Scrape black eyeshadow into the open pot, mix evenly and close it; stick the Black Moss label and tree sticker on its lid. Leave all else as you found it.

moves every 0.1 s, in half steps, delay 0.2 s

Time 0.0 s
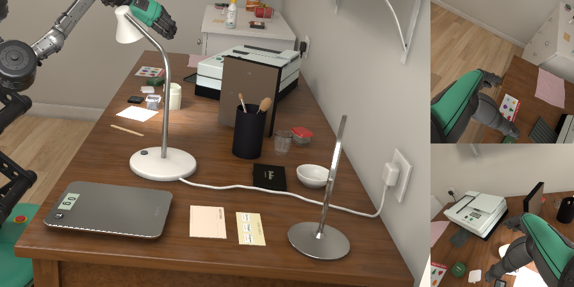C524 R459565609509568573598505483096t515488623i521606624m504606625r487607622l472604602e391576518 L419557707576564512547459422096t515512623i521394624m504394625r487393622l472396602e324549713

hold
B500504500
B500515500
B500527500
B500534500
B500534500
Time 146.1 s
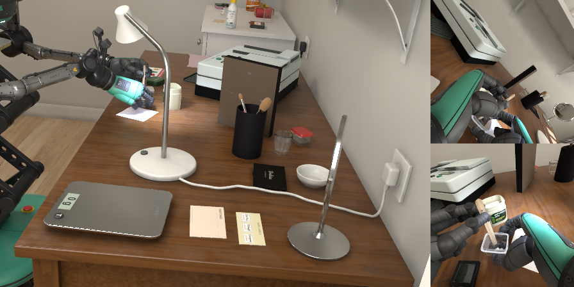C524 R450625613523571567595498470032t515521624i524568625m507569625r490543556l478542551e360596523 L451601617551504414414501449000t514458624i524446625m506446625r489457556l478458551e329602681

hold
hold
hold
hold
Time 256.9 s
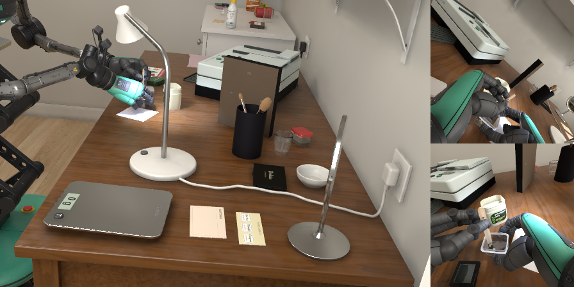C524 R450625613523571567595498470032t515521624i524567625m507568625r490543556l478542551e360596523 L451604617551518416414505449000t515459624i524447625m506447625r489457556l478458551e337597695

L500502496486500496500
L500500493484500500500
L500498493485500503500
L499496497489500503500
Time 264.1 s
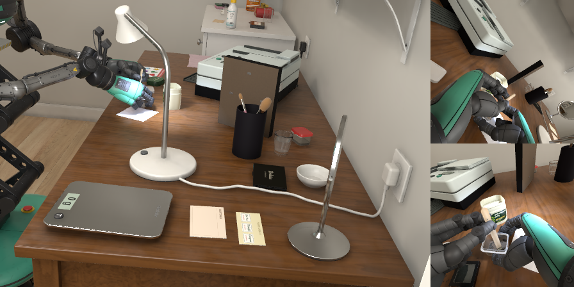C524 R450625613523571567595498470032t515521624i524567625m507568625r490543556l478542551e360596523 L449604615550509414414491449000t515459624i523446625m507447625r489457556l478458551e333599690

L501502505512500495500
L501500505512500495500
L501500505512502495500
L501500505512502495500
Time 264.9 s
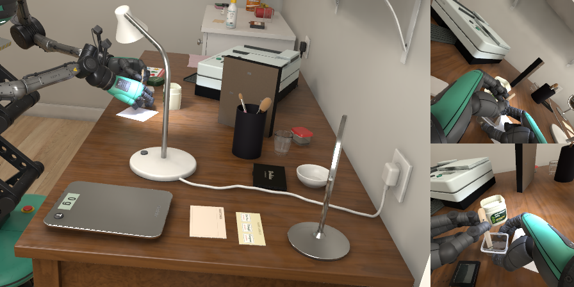C524 R450625613523571567595498470032t515521624i524567625m507568625r490543556l478542551e360596523 L450604617550520416414505449000t515459624i523446625m507447625r489457556l478458551e336597695

L503502499497500494500
L499500497488500500500
L497498494486500504500
L497498494486500504500
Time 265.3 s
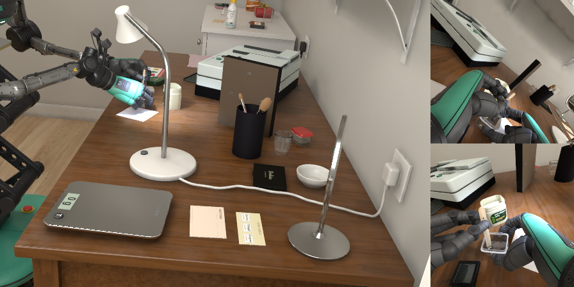C524 R450625613523571567595498470032t515521624i524567625m507568625r490543556l478542551e360596523 L451605618551518416414510450000t516459624i523446625m507448624r489457556l478458551e334599691

L497498494488500505500
L499500495489500507500m499507496
L498498496489500507500
L496500495489500507500
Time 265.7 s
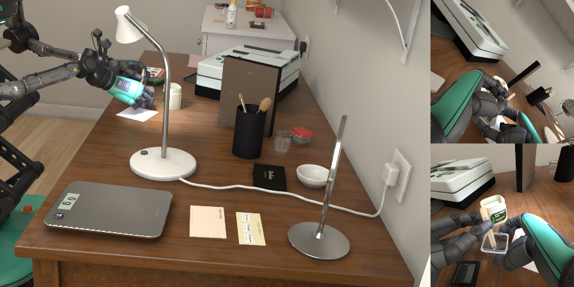C524 R450625613523571567595498470032t515521624i524567625m507568625r490543556l478542551e360596523 L450604616551511414414501449000t515459624i523446625m507447625r489457556l478458551e332600688

L494500494489500507500
L496500495491500508500
L498498499500500507500e513490521
L500498504511500502500e518488529
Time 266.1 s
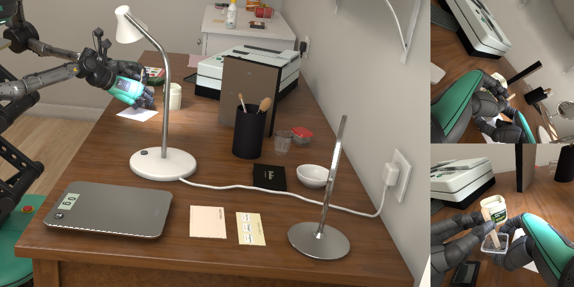C524 R450625613523571567595498470032t515521624i524567625m507568625r490543556l478542551e360596523 L449604615550506414414492450000t515458624i523446625m507447625r489457556l478458551e332600688

L501498505512500495500
L504500505509500492500
L504500505510500490500
L502502504509500489500
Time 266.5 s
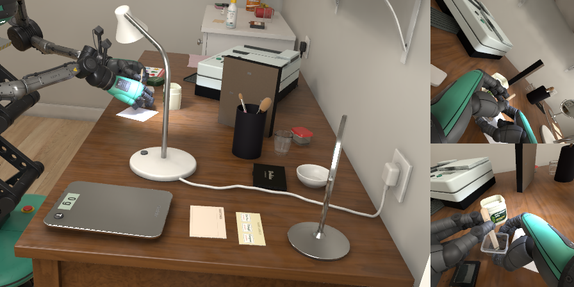C524 R450625613523571567595498470032t515521624i524567625m507568625r490543556l478542551e360596523 L449604616550511414414495449000t515458624i523446625m507447625r489457556l478458551e334598692

L504502505508500491500
L504502505509500492500
L504502505510500490500
L504502505510500490500
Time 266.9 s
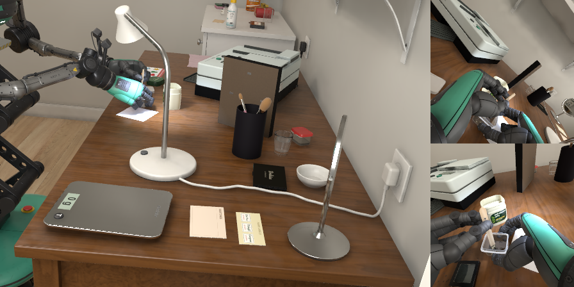C524 R450625613523571567595498470032t515521624i524567625m507568625r490543556l478542551e360596523 L450604617551513415414505449000t515458624i523446625m507447625r489457556l478458551e332600689

L503502502507500492500
L503502502502500492500
L503502499498500496500t498484493m499506497
L499498497492500502500
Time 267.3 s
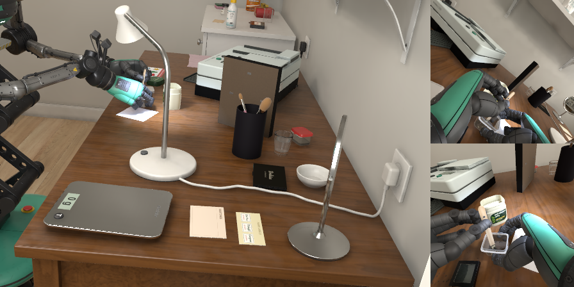C524 R450625613523571567595498470032t515521624i524567625m507568625r490543556l478542551e360596523 L451605617552515416415513450000t516458624i524445626m507448624r489457556l478458551e331601686

L498496496490500506500
L496496495490500506500
L499496495490500506500
L499496495490500506500
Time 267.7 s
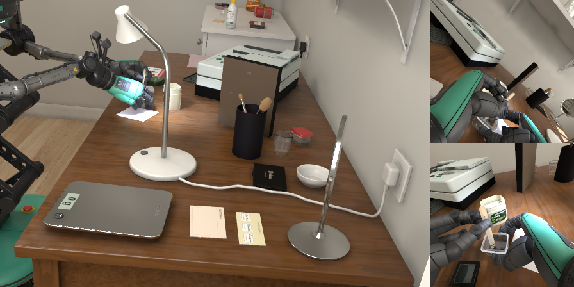C524 R450625613523571567595498470032t515521624i524567625m507568625r490543556l478542551e360596523 L451604617552511415414509449000t515458624i523445626m506447624r489457556l478458551e330602683

L498496496
hold
hold
hold
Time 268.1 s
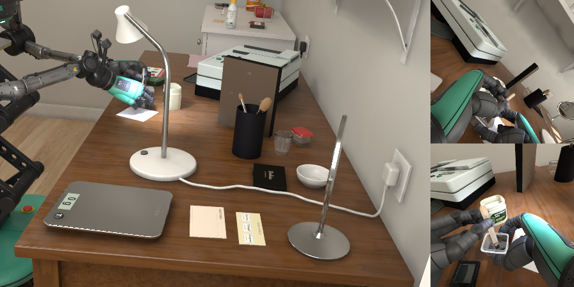C524 R450625613523571567595498470032t515521624i524567625m507568625r490543556l478542551e360596523 L451603616551507415414504449000t515458624i523446625m506447625r489457556l478458551e330601683

hold
hold
hold
hold
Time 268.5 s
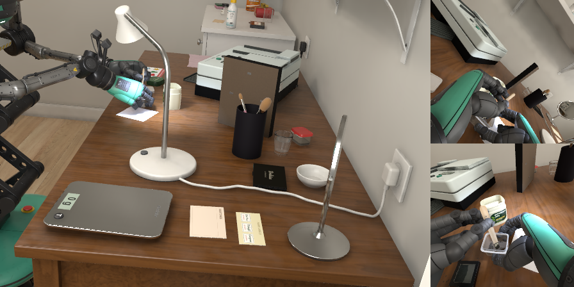C524 R450625613523571567595498470032t515521624i524567625m507568625r490543556l478542551e360596523 L451603616551508415414504449000t515458624i523446625m506447625r489457556l478458551e330601683

hold
hold
hold
hold
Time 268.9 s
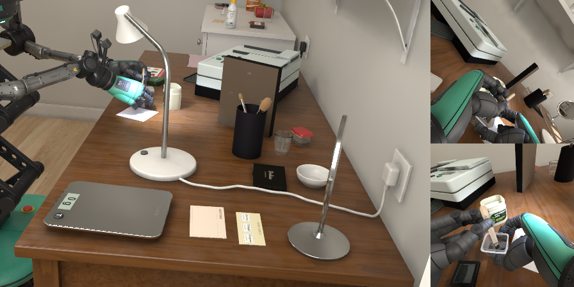C524 R450625613523571567595498470032t515521624i524567625m507568625r490543556l478542551e360596523 L451603616551508415414504449000t515458624i523446625m506447625r489457556l478458551e330601683

hold
hold
hold
hold
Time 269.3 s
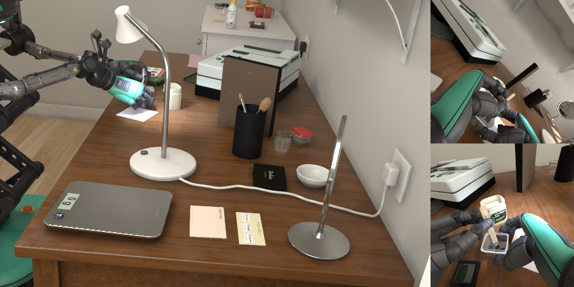C524 R450625613523571567595498470032t515521624i524567625m507568625r490543556l478542551e360596523 L451603616551508415414504449000t515458624i523446625m506447625r489457556l478458551e330601684

hold
hold
hold
hold
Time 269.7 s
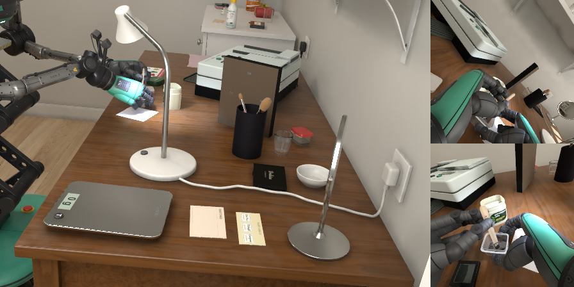C524 R450625613523571567595498470032t515521624i524567625m507568625r490543556l478542551e360596523 L451603616551508415414504449000t515458624i523446625m506447625r489457556l478458551e330601684

hold
hold
hold
hold
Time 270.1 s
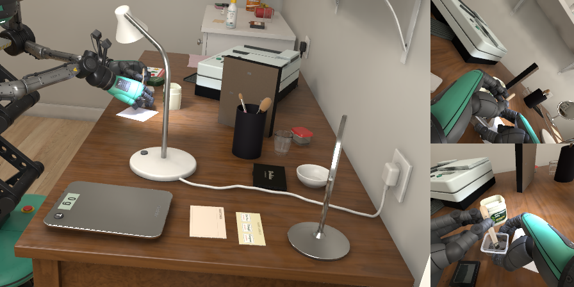C524 R450625613523571567595498470032t515521624i524567625m507568625r490543556l478542551e360596523 L451603616551508415414504449000t515458624i523446625m506447625r489457556l478458551e330601683

hold
hold
hold
hold
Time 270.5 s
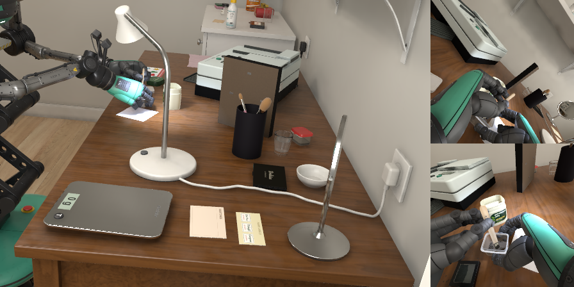C524 R450625613523571567595498470032t515521624i524567625m507568625r490543556l478542551e360596523 L451603616551508415414504449000t515458624i523446625m506447625r489457556l478458551e330601683

hold
hold
hold
hold
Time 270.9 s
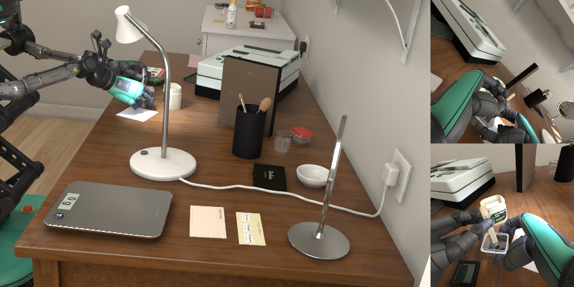C524 R450625613523571567595498470032t515521624i524567625m507568625r490543556l478542551e360596523 L451603616551508415414504449000t515458624i523446625m506447625r489457556l478458551e330601683

Li499509496m500506498
hold
hold
Lt500484494i498506498m499508496
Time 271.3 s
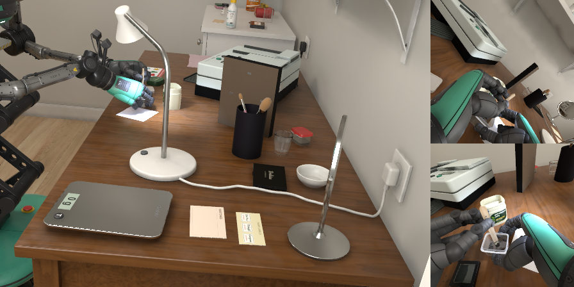C524 R450625613523571567595498470032t515521624i524567625m507568625r490543556l478542551e360596523 L451603616551508415414504449000t515459624i524447625m506446625r489457556l478458551e330601683

hold
hold
L500494500496500502500
L498488499495500504500
